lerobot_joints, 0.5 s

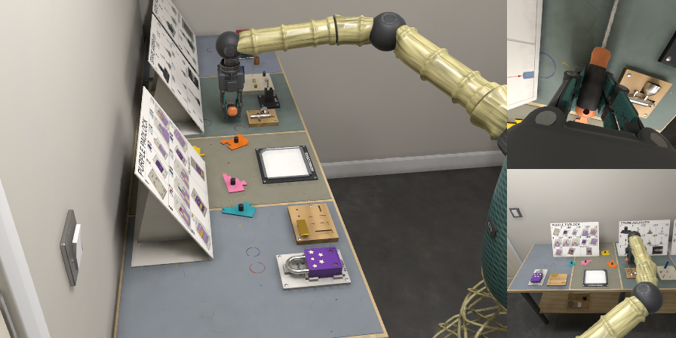R joints 117 48 52 63 -69 -83 86, 891 -576 42, 1 -6 -100, -98 -21 0, 31. Torso joints 477. Base. Camera 679 1081 930, 7 -83 -56, -100 -8 -1
{"j1.pos": 116.6, "j2.pos": 48.0, "j3.pos": 51.7, "j4.pos": 62.7, "j5.pos": -69.5, "j6.pos": -82.8, "j7.pos": 85.5, "grip.pos": 28, "t1.pos": 477.5, "forward.pos": 0.0, "left.pos": 0.0, "turn_left.pos": 0.0}

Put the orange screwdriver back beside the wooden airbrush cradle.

{"j1.pos": 114.1, "j2.pos": 48.7, "j3.pos": 53.6, "j4.pos": 62.1, "j5.pos": -68.0, "j6.pos": -82.6, "j7.pos": 84.7, "grip.pos": 23, "t1.pos": 477.9, "forward.pos": 0.0, "left.pos": 0.1, "turn_left.pos": 0.0}
